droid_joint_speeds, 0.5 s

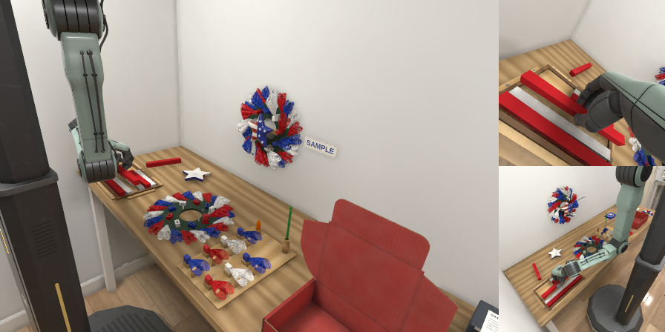R joints -75 -4 104 -38 -89 73, 303 356 870, 4 0 -100, 100 -2 4, 19, tips 19 42 148, 30 81 149, 8 80 149, -14 52 67. Torso joints 764. Camera -251 -872 1479, 70 59 -41, 66 -75 6

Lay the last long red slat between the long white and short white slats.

[-0.02, 0.07, -0.21, -0.03, -0.01, 0.11, 0.96, 0.000, 0.000, 0.000, 0.000, 0.000, 0.000, 0.000, 0.000, 0.000, 0.000, 0.000, 0.000, 0.000]
